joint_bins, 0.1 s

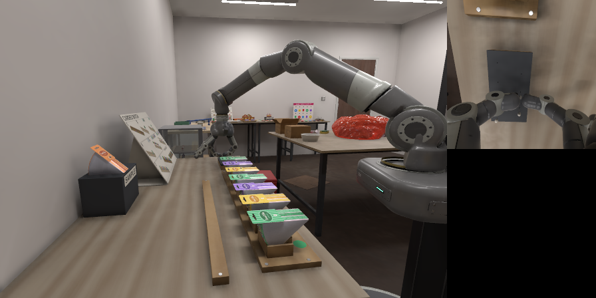R joints 27 49 -8 65 -15 77 -75, 659 -357 828, 2 0 -100, 95 31 2, 2, tips 0 -15 158, 30 124 157, 0 11 161, -30 124 157. Torso joints 619. Base. Camera 453 682 1071, 18 -96 -19, -98 -18 -1

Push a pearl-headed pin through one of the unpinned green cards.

128 128 128 128 128 128 128 0 128 129 128 128 128 128 128 128 128 128 128 128 128 128 128 128
